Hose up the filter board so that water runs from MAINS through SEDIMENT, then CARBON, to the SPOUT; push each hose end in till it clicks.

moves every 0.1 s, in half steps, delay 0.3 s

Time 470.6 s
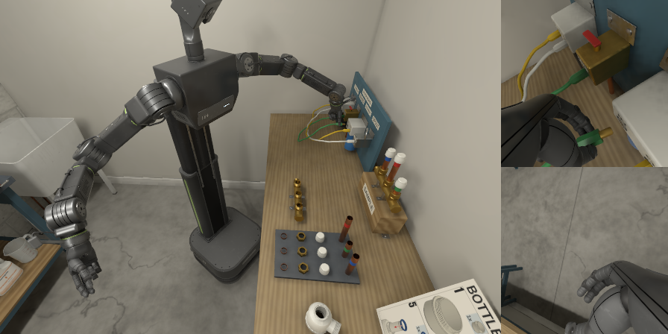C541 R389651312564532430452588496033t513516604i520562605m506562605r492534556l482533550e353623416 L620679536519590460493461408011t512471603i520447605m509446605r492464547l482465543e544605560

Lt507472485m495518490
hold
L502502502
L504506501m498515492
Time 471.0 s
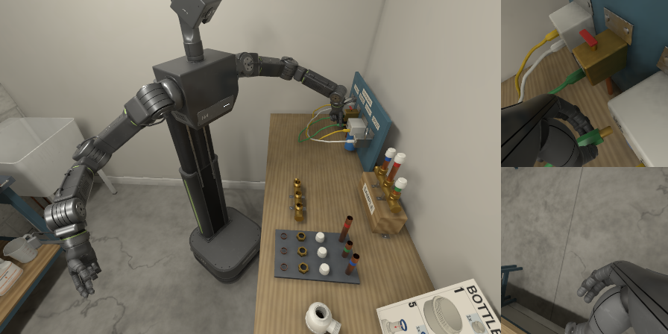C541 R389651312564532430452588496033t513516604i520562605m506562605r492534556l482533550e353623416 L620680536520590461493461408011t513471603i520447605m508447604r492464547l482465543e544606559

L505506503
L503506504
L504502501
L506500501
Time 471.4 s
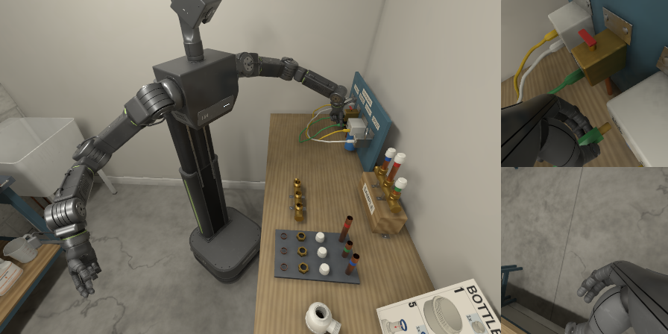C541 R389652312564532430452588496033t513516604i520562605m506562605r492534556l482533550e353623416 L621681537520590461493461408011t516471603i519447605m507448604r492464547l482465543e544607558

L510500499
L510498499
L508500499
Lt503471485m497514493
